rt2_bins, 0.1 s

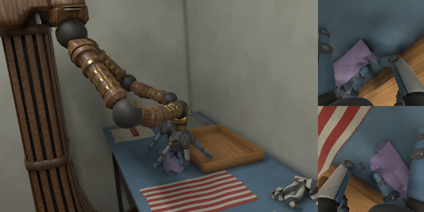R 523 -268 26, 0 0 -100, 0 100 0, 29, tips 0 -24 179, 146 0 158, 0 24 179, -141 0 162. L 526 -81 27, 0 0 -100, 0 100 0, 29, tips 0 24 178, 144 0 160, 0 -24 179, -145 0 158. Base. Camera 98 -1669 725, 22 94 -26, 97 -25 -8

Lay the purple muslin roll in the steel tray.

0 128 128 128 128 128 128 217 128 128 128 128 128 128 128 128 128 129 128 129 128 128 128 128 128 128 217 128 128 128 128 128 128 128 128 128 128 128 128 128 128 128
